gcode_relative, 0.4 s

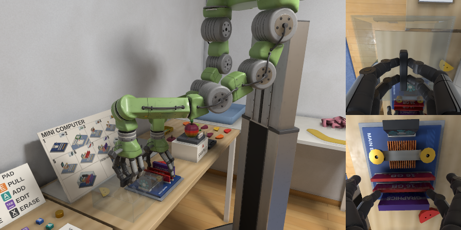R 430 -31 67, 0 0 -100, 66 -75 0, 126, tips 18 -84 140, 18 85 140, -18 54 146, -18 -54 146. L 589 150 148, 0 0 -100, 66 -75 0, 8, tips 19 12 146, 18 -12 146, -18 -11 146, -18 13 146. Base. Camera 728 961 616, -33 -90 -28, -94 34 1

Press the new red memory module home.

T1 G91 G1 X4.7 Y4.4 Z-19.1 A1.2 B-1.4 C0.0 S126.1
T1 M100 (middle) 0.0 -0.3 1.0
T1 M100 (ring) 0.0 -0.4 1.0
T2 G91 G1 X-0.7 Y0.3 Z0.5 A0.0 B0.0 C0.0 S0.0
